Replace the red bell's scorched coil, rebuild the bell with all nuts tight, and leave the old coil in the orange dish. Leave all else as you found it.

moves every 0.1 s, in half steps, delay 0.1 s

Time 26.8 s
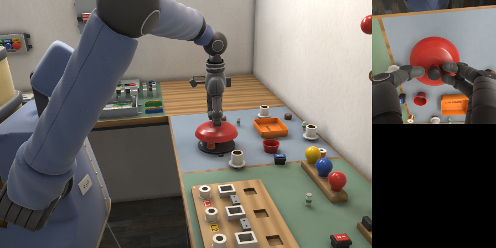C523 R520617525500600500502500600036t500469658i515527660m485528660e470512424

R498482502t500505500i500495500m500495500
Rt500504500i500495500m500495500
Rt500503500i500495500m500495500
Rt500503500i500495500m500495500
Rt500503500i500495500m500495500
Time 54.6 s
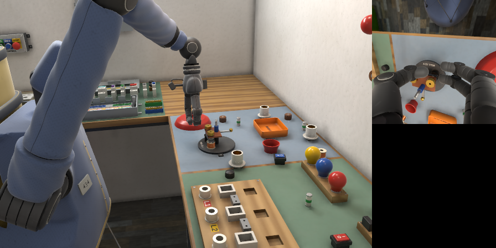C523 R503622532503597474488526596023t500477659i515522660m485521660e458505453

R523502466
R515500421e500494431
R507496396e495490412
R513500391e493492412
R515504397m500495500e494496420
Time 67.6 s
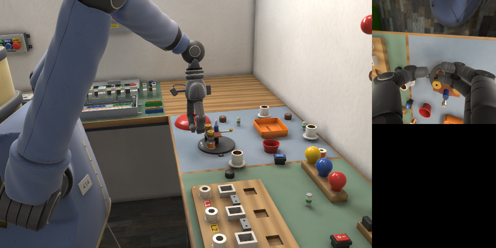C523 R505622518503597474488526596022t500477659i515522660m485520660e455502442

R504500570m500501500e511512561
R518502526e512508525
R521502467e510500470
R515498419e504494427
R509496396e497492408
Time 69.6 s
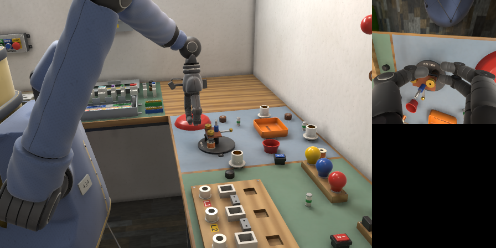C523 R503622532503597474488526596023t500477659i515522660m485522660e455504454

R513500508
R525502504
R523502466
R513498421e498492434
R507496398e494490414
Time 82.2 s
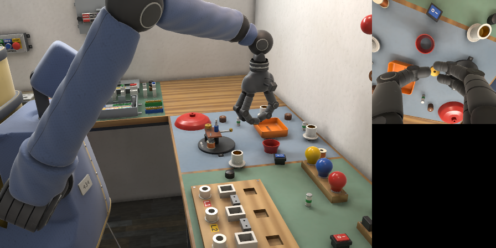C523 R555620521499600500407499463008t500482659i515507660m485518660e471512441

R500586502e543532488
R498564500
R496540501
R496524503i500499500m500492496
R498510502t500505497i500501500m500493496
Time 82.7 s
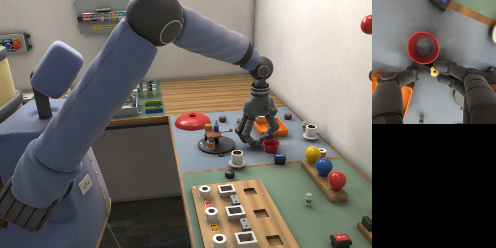C523 R556638521499600500407499463008t500482659i515507660m485518660e481519439

R498508502i500500501
Rm500492495
Rt500506497i500499501
Rm500491496
Rm500491496
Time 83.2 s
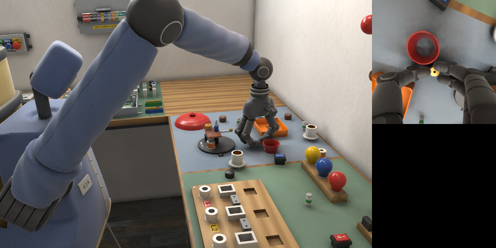C523 R556638521500600500407500463008t500482659i515507659m485518660e481520439

Rt500505498m500493497
Rt500502499i500499500m500498499
Rt500499500i500501500m500501500
R498504502t500498500i500502500m500502500
R498502502t500496500i500504500m500504500
R498496502t500495500i500505501m500505500
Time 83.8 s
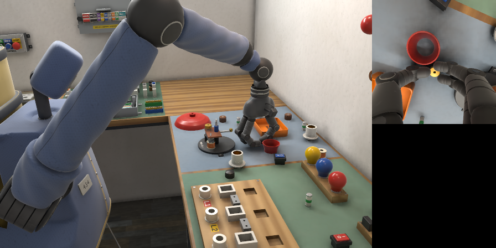C523 R556638521500600500407500463010t500481658i515508658m485519660e482520439

R498484502t500491500i500518501m500508500
R498464500t500495500i500516501m500504500
R496444501i500512501
R494424503i500504501
R489410506
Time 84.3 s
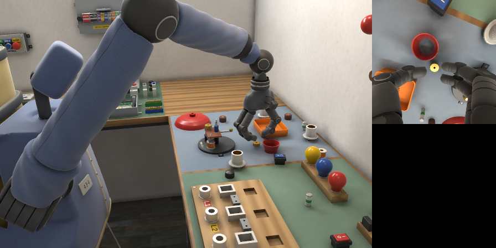C523 R556630521500600500407500463030t500473658i515525660m485525660e478517439

R471410508500502500500
R447424514500506500500e452466503
R428448517500514500500
R412472521498518500500
R406490522498518500500
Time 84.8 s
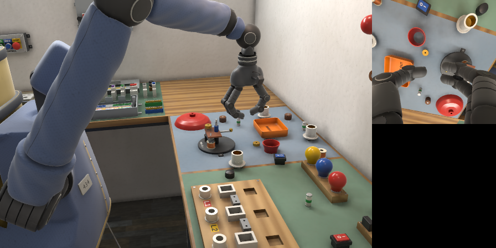C523 R544611524500600500405500470030t500473658i515525660m485525660e466509439

R404498522500518500500
R402502522500520502500
R408508521500520502500e499500476
R428522519500514502500
R449536513500506502500
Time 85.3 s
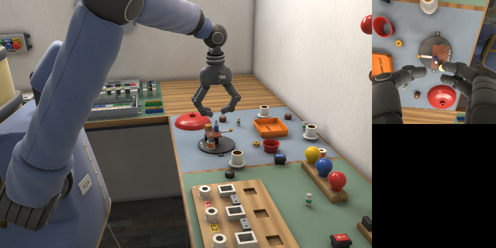C523 R519612529501600500401501487030t500473658i515525660m485525660e463507430

R473538506
R488528504
R496516503
R498508502
hold
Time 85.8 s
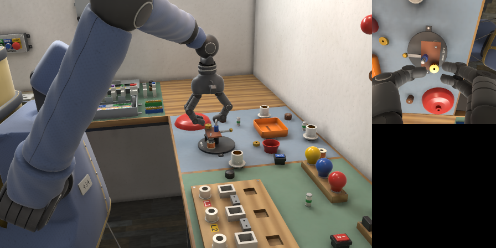C523 R514620531500600500401500488030t500473658i515525660m485525660e467509428

hold
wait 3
R498502502498502500500
R498508502
R498514502
R498516500
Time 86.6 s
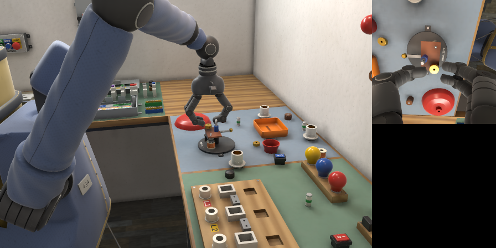C523 R514621531500600499401500489030t500473658i515525660m485525660e467510429

R498512500
R498508502
hold
hold
Rt500505500i500496500m500496500
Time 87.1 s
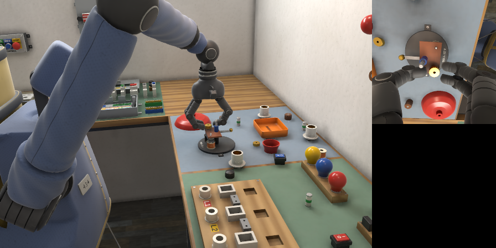C523 R514624531500600499401500489030t500473658i515525660m485525660e469511429

Rt500506500i500495500
Ri500495500m500495500
Rt500503500i500495500m500495500
Rt500502500i500495500m500496500
Rt500502500i500495500m500495500
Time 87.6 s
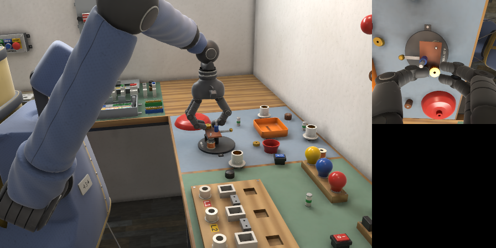C523 R514624531500600499401500489019t500479658i515520660m485520660e469511429

Rt500498500i500495500m500495500
Ri500495500
Ri500495500m500501500
Ri500495500
Ri500495500
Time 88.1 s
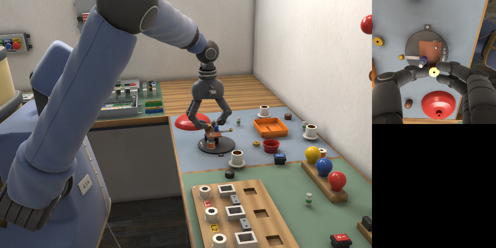C523 R514624531500600499401500489014t500478659i515513660m485516660e469511429

Rt500502500i500500499m500499500
Rt500505499i500499499m500496499
Rt500507498i500497498m500494498
R498498502500494500500t500505498m500495498
R498496502500460500500e483490507
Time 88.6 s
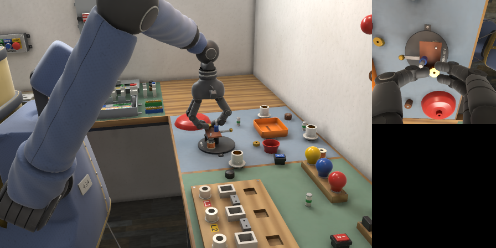C523 R514624531500600499401500489011t500480658i515510660m485517660e469511429

R498496502500432500500m500494498
R498494502500448500500
R498494502500480500500t500505498m500494497
R498494502t500504498
R498494502
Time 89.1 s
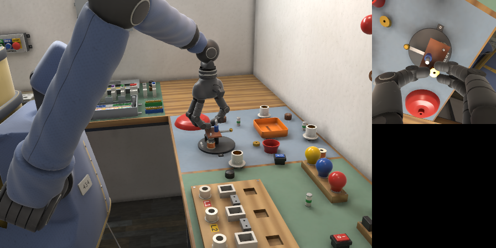C523 R514623531500600499411499455010t500480658i515509660m485517661e465508430

R498494502
hold
hold
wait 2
R498496502
R498492502
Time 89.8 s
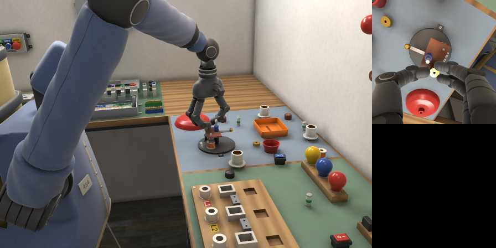C523 R514623531500600499410500456010t500481658i515509660m485517661e465508430

R498484500
R498466498
R497448490e467480493
R495438464500502500500
R493440436500504500500
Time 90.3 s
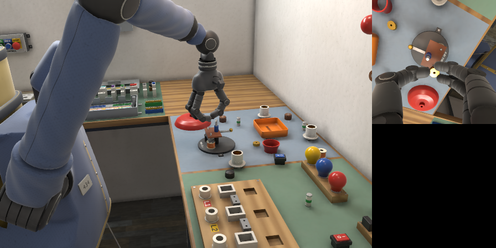C523 R514615529500600499410500456010t500481658i515509660m485517661e461506430

R492462414500506500500
R490486404500508500500e484506415
R490506402498508500500t500505498m500493496e505520406
R490520406498508500500i500497499m500492496e505522412
R491548424e512524432
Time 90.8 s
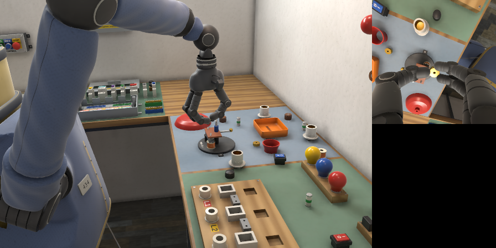C523 R512609505500600500408500461010t500481658i515509660m485517661e454505409

R492574447498504500500e525528450
R496592472m500492495e543532474
R497594490498500500500
R498580500
R498556500
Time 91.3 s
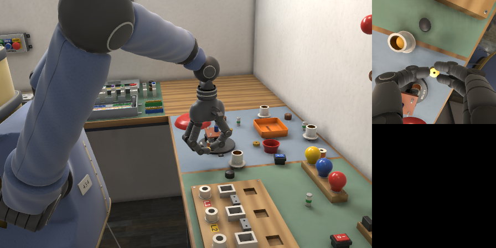C523 R511631495500600500407500463010t500480658i515509660m485517661e461513397

R496534501
R498520502
R498510502
R498504502
hold
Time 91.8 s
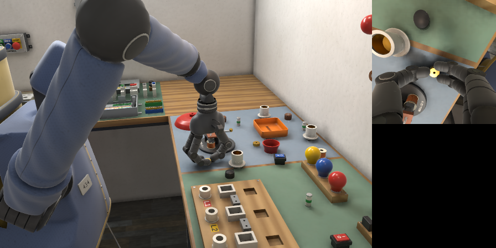C523 R511639494500600499407500463010t500480658i515509660m485517661e468516397

hold
Rt500504499i500498499m500494497
R498496500t500501500i500499500m500498499
Rt500499500i500501500m500501500
R498494502t500498500i500502500m500502500
R498490502t500496500i500504500m500504500
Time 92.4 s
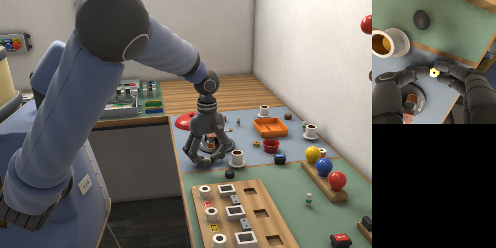C523 R511638494500600500407500463011t500480659i515509660m485517661e467517396

R498482502t500495500i500505500m500505500e488492502
R498464502t500494500i500514500m500507500e478486501
R499446504t500497500m500505499e472482502
R502426516e467476511
R506418527500504500500t500503500i500502500m500498499
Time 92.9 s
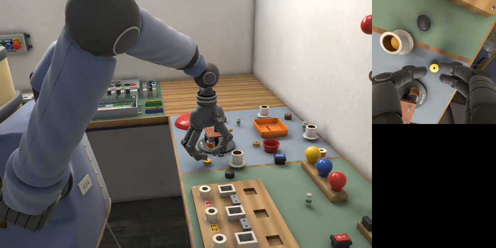C523 R511631495500600500407500463027t500473659i515520660m485524661e463513397

R510432543500522500500i500499500
R516456552498542500500
R519478564498554500500
R521488576500560498500e537508561
R522496582500562498500e540510567
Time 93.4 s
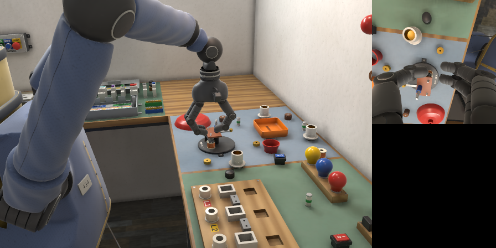C523 R515617506500600499401499489024t500476659i515522660m485522660e462510407

R520498584500560498500
R518500568500552498500
R513502551500542498500
R506508529502524500500
R503514520502508500500
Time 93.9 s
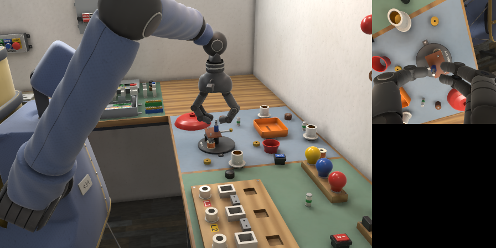C523 R520617524500600499408500538024t500476659i515522660m485522660e472513424

R501512510
R499506506
hold
hold
hold
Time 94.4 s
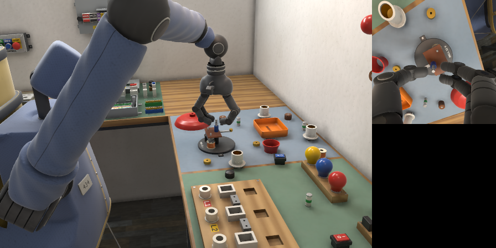C523 R521619527500600500409500542024t500476659i515522660m485522660e475515425

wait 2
R500504500
R500508500
R500512500
R498512502
R498510502
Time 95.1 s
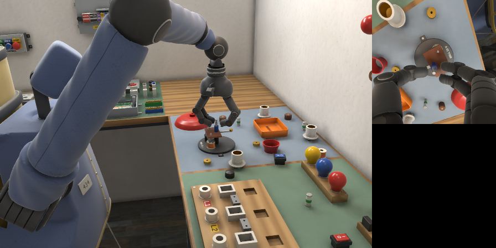C523 R521621526500600500409500541024t500476659i515522660m485522660e476516424

R498506502
hold
hold
Rt500503500i500496500m500496500
Rt500504500i500495500
Ri500495500m500495500
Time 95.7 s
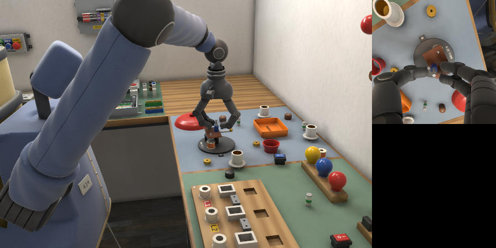C523 R521623527500600500409500541023t500477659i515522660m485522660e477517424

Rt500504500i500495500m500495500
Rt500503500i500495500m500495500
Rt500503500i500495500m500495500
Rt500504499i500495500m500495500
Rt500504499i500495500m500495500
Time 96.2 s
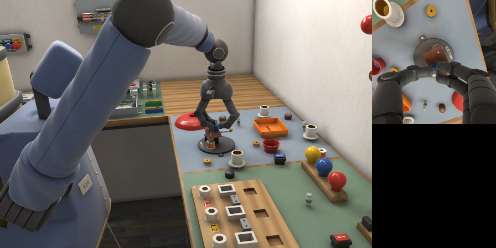C523 R521623527500600500409500541010t500482659i515514660m485514660e477517424

Rt500499500i500501500m500495501
Ri500500499m500495500
Rt500501499i500498499m500500499
Rm500502499
Rt500503499i500497499
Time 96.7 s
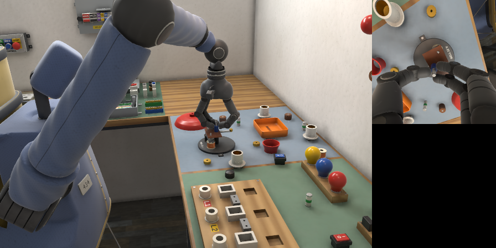C523 R521623527500600500409500541006t500482659i515513660m485508660e477517424

Rm500501500
hold
hold
R498496502
R498492502
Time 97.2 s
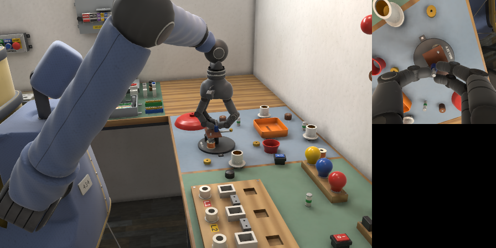C523 R521623527500600500409500541006t500484659i515513661m485510659e477517424

R498484502
R498476502e484488504
R498470502
R498464502
R498458502
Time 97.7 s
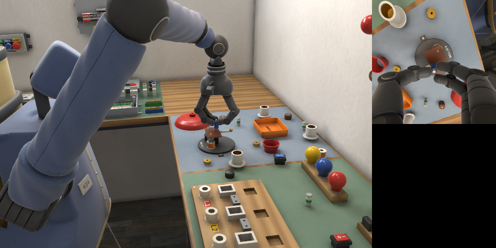C523 R521619527500600500409500541006t500484659i515513661m485510659e474514425

R498456502
R502450500
R509448491
R532460469
R557480445500498500500e488494488
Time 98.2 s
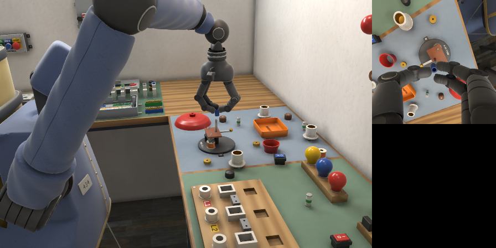C523 R522607526500600500409500541006t500484659i515513661m485510659e468510426

R571494433
R571500431
R569512435498498498500
R560530443
R539560464
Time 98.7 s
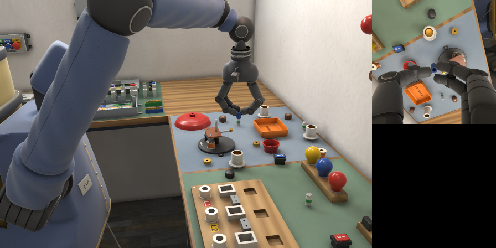C523 R540605509499600500408499540006t500484659i515513661m485510659e467510421

R518584483e545534473
R505598495e547538477
R498596500e548540481
R496578503e540536484
R496556501
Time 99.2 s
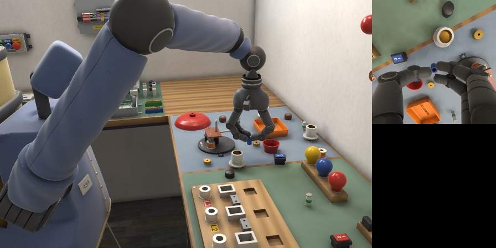C523 R546627503500600499408500540006t500484659i515513661m485510659e478519415

R496534503
R498520502
R498508502
R498504500
hold
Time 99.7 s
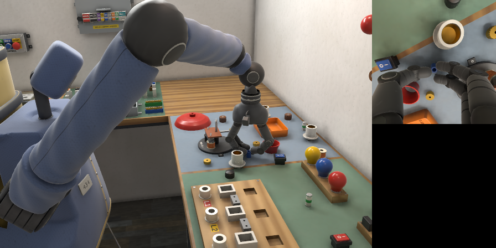C523 R546637503500600499408500540006t500484659i515513661m485510659e483523414

hold
hold
R498498502t500501500i500498499
R498496502t500501500i500499500
Rt500498500i500502500m500502500
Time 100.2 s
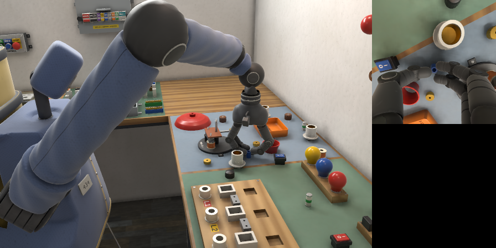C523 R546637503500600500408500540005t500484658i515513660m485510659e483523413

R498494502t500497500i500503500m500503500
R498490502t500495500i500504500m500505500
R498482502t500493500i500508500m500510501
R498464502t500496500
R498444502
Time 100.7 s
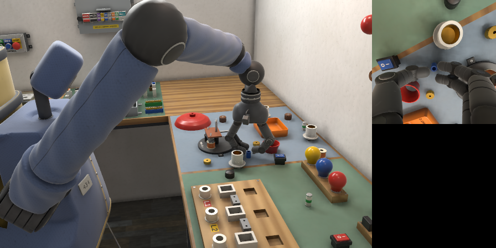C523 R546635503500600500408500540015t500479659i515517661m485515660e482523414

R495422505m500503500e464468515
R491410507t500498500i500502500m500503500e456462520
R481412519500494500500t500489501i500510499m500511500e457464524
R468428529500488500500t500488500i500512499m500512500e464470528
R459454536498480500500m500510500e470476527
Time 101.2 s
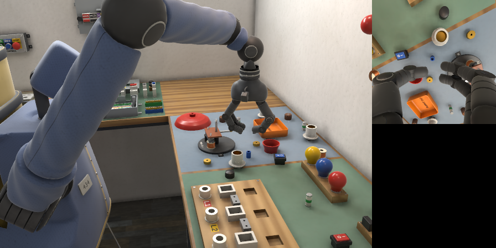C523 R544616505500600500408500538027t500474659i515524661m485524660e472514417

R455472541500472500500i500505500e477480524
R448488546500466502500
R441494553500466500500
R439500555500466500500
R445502550500466500500
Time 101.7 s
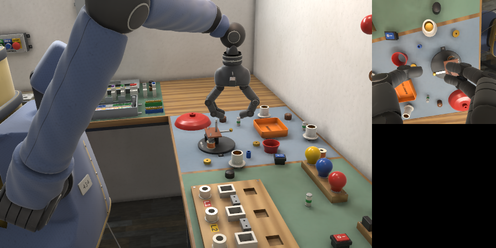C523 R531609516500600499401501514047t500465659i515534660m485534660e465509423

R451508541500468502500
R460516534500474502500
R470534529500484502500
R477546522e525516502
R484542514
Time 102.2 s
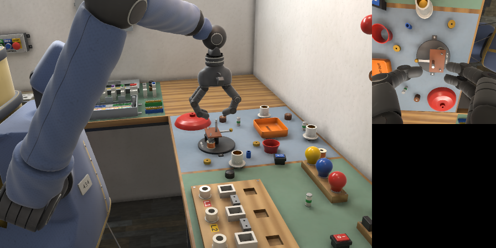C523 R519613526500600499401500488047t500465659i515534660m485534660e465508428

R491528507
R496516503
R498508500
hold
hold
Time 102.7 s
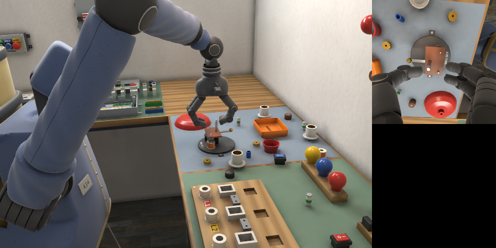C523 R518621528500600499401500488047t500465659i515534660m485534660e469511427

R498498502
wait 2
R498504502502500498500
R497512505
R497518505
R499520504
R498516502
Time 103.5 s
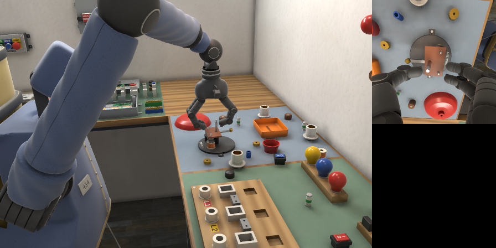C523 R517623528501600500401501488047t500465659i515534660m485534660e471512427

R498508500
R498502500
hold
Rt500503500i500496500m500495500
Rt500504500i500495500
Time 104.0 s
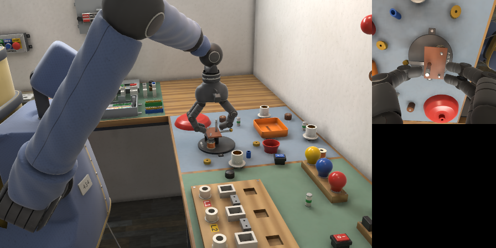C523 R518626528501600500401501488047t500465659i515534660m485534660e472513426

Rm500495500
Rt500506500i500495500m500495500
Ri500501500m500499500
Rt500504500i500501500
Rt500503500i500501500m500500499
